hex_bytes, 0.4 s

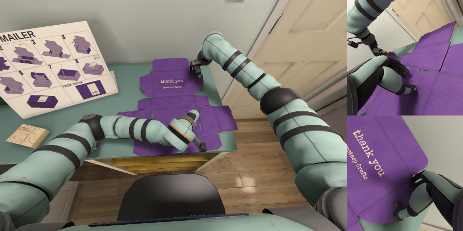R 115 416 493, 6 98 -18, -33 19 93, 26, tips 13 13 91, 13 67 92, 5 37 62. L 86 441 239, 11 97 22, -41 25 -88, 30, tips 13 -18 105, 18 -60 105, 3 -61 105. Base. Head -3 49. Camera 462, 1 85 52, 100 -1 0

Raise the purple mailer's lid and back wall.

86E5D95877657F67FEB058008008007FC7F27F87F47FA7F9800800800800800800961800800800800800800800800800800800800800800
